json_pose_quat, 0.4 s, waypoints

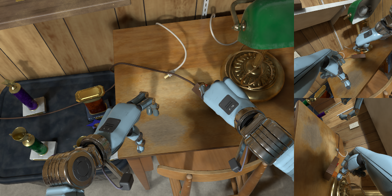R 472 -264 100, -8 -50 -86, 99 -16 0, 17, tips 17 59 128, 16 114 127, 7 70 82, -9 63 71, -20 60 63. L 560 -61 153, -27 -14 -95, -37 93 -3, 80, tips 16 -41 127, 25 -137 128, 6 -138 128, -9 -63 71, -20 -61 63. Camera 366 89 794, 34 -30 -89, -76 -64 -8
{"right": {"position": [0.472, -0.264, 0.100], "rotation": [0.170, 0.734, 0.627, -0.197], "gripper": 0.017, "thumb": [0.017, 0.059, 0.128], "index": [0.016, 0.114, 0.127], "middle": [0.007, 0.070, 0.082], "ring": [-0.009, 0.063, 0.071], "little": [-0.020, 0.060, 0.063]}, "left": {"position": [0.560, -0.061, 0.153], "rotation": [0.148, 0.185, -0.971, 0.043], "gripper": 0.080, "thumb": [0.016, -0.041, 0.127], "index": [0.025, -0.137, 0.128], "middle": [0.006, -0.138, 0.128], "ring": [-0.009, -0.063, 0.071], "little": [-0.020, -0.061, 0.063]}}

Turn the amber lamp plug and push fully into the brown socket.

{"right": {"position": [0.478, -0.289, 0.089], "rotation": [0.101, 0.761, 0.627, -0.129], "gripper": 0.013, "thumb": [0.016, 0.063, 0.127], "index": [0.016, 0.115, 0.128], "middle": [0.007, 0.069, 0.082], "ring": [-0.010, 0.063, 0.072]}, "left": {"position": [0.560, -0.061, 0.154]}}
